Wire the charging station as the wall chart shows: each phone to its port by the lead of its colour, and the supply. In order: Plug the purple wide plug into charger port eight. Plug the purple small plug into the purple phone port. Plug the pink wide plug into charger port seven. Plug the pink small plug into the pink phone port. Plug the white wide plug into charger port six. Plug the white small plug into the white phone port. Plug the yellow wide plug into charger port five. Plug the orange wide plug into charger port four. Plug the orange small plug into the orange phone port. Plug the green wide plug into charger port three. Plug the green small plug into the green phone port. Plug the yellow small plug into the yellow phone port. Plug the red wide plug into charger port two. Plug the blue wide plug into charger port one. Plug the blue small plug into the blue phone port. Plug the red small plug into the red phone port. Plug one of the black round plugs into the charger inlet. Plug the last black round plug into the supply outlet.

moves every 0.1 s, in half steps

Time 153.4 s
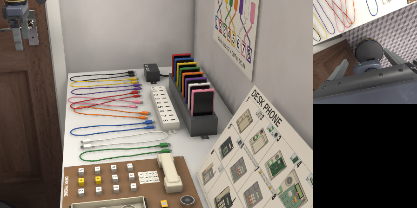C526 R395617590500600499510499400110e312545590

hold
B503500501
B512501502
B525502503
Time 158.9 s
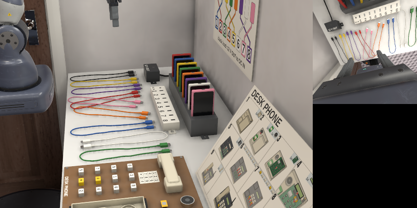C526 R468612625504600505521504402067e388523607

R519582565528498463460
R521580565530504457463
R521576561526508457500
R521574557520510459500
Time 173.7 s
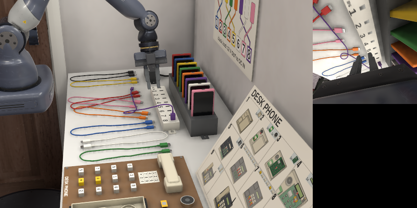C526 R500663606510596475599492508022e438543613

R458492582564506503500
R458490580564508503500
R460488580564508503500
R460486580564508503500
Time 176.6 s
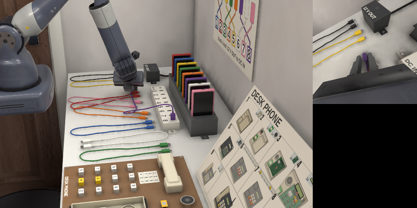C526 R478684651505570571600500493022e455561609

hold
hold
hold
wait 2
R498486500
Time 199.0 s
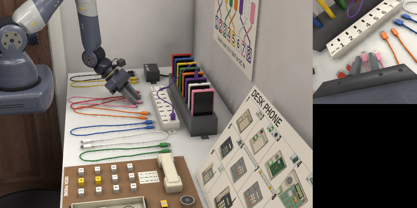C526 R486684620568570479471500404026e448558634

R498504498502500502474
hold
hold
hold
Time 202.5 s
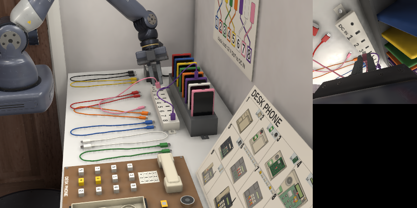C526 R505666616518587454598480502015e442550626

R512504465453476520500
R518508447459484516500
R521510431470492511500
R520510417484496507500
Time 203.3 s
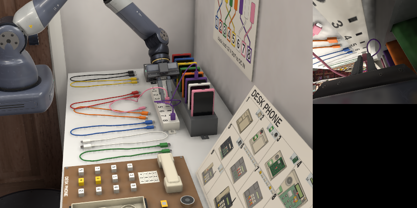C526 R513669590515571431598498519015e453560620

R501500476
R499498488
hold
hold
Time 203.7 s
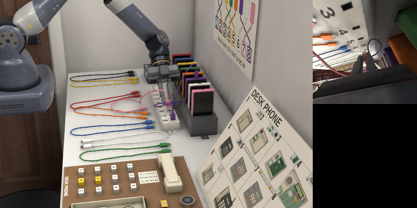C526 R513669586515571431598497519015e454560619

hold
hold
R498500498
R500500494
R504500490
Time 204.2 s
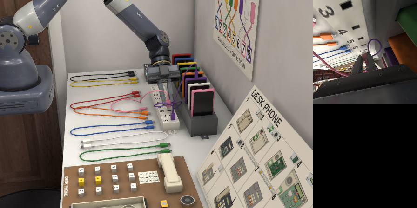C526 R513669586515571431598497519015e454560618

R504500490
R504500490
R504500490
R503500488
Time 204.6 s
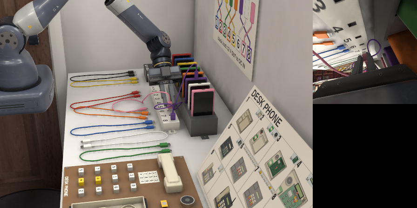C526 R514670584515571431598497519015e454561617

R501500488
R502502490
R502504492
R502508494
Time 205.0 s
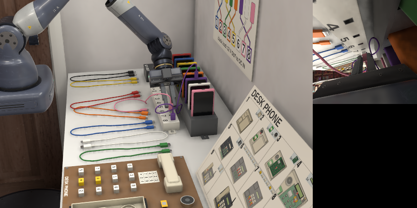C526 R515671582515571431598497519015e455562616

R500510496
R498510498
R498508500
R498510500
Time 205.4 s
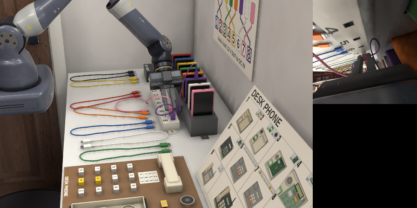C526 R515673581515571431598497519015e456563616

R498510500
R498512500
R498514500
R498518500
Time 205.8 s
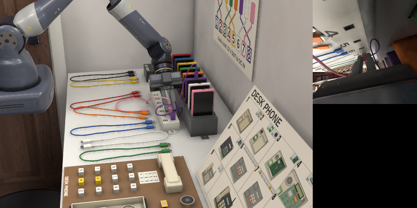C526 R515674581516570430598497519015e457565616

R498520500
R498522500
hold
R500500500500500500500
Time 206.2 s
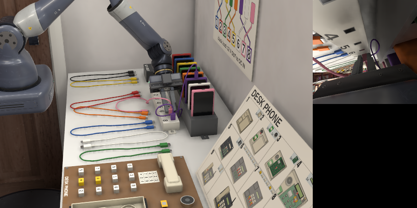C526 R515675581516569430598497519015e458566617

R500500500504500500500
R500500500504500500500
hold
hold
hold
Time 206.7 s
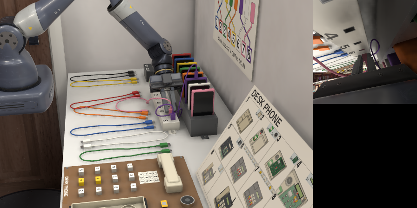C526 R515675581515570430598497518015e457565616

R498500500502500500510
hold
R500500500500500500500
R500498498
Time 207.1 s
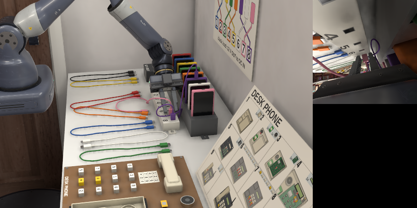C526 R515675582515570430598497518025e457566616

hold
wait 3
R494490508500500500495
R489476521
R482456541502500500500
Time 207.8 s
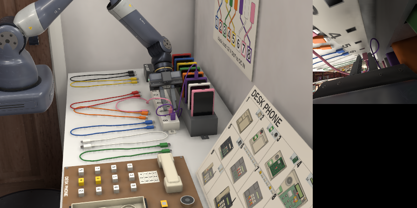C526 R514673584515570430598497518020e456564617

R473440557506500500500
R459436572522498505500
R444438581539498510500
R419456572551498512500
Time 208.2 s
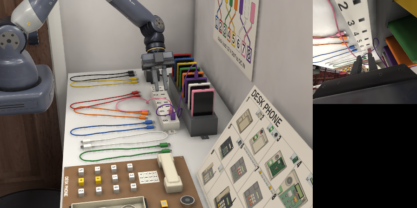C526 R506660598513580442598498519020e444549620

R397484559557498513500
R384508539559498513500
R381524525557498513500
R391534517551498512500
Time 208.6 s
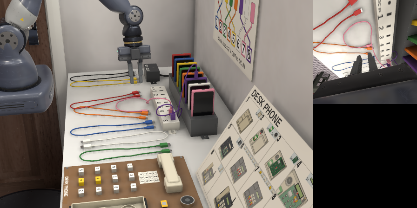C526 R482661608505598479598499520020e428536613

R405540514540498508500
R428546509526498505500
R456546502512500503500
R478538499
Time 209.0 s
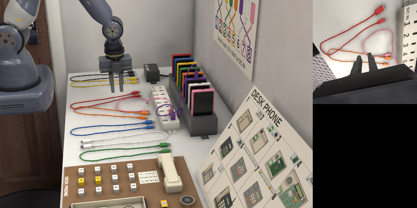C526 R467670610501600500598499521020e428536609

R490526498
R498512500
hold
hold
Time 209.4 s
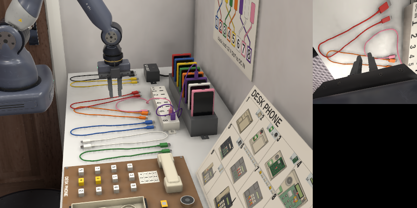C526 R466674610500600500598500521020e431538609

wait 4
R500500498
hold
hold
hold
R500506500
R500514500500504500500
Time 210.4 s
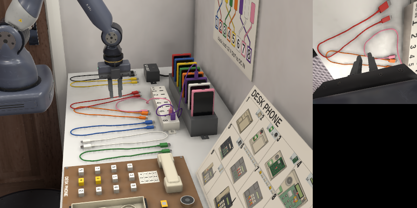C526 R466675610500600500598500521020e432538609

R500526500500508500500
R500534500500512500500
R500534500500510500500
R500530498500506500500
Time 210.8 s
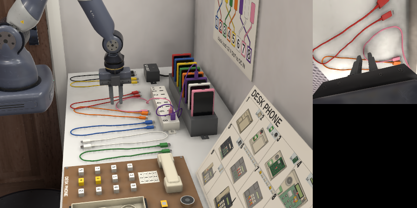C526 R466682610500600500599500514020e438543609

R498522498
R498514500
R498508500
R500506500
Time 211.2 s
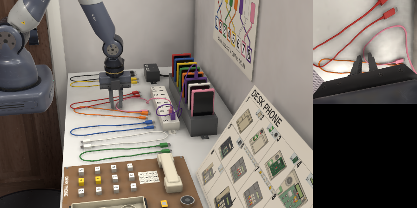C526 R466685610500600500599500513020e441545609

R500506498
R500506498
R500504500
R498504500
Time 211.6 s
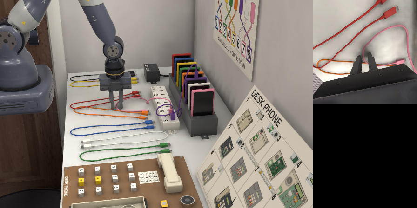C526 R466686610500600500599500513020e442546609

hold
hold
R498504498500502500480
hold
hold
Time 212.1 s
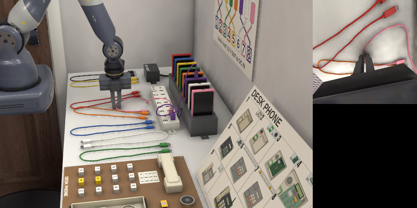C526 R466686610500600500599500512005e442546609

R500504500
hold
hold
R498496502
R492488506
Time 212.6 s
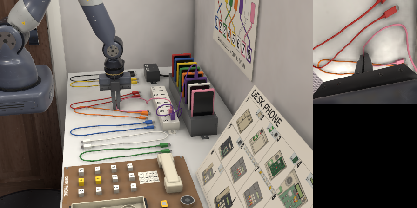C526 R466686610500600500599500512003e442546609

R481478517502506500500
R469474531502514500500
R464480542500518500500
R460492548500520500500
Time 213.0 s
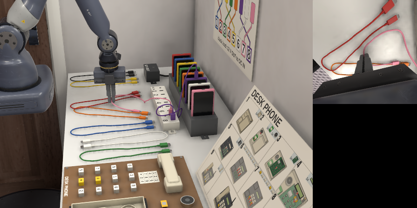C526 R460681617501600500600499504003e436542614

R462500548500520502500
R464504546500518502500
R470508537502514500500
R475512527502508500500
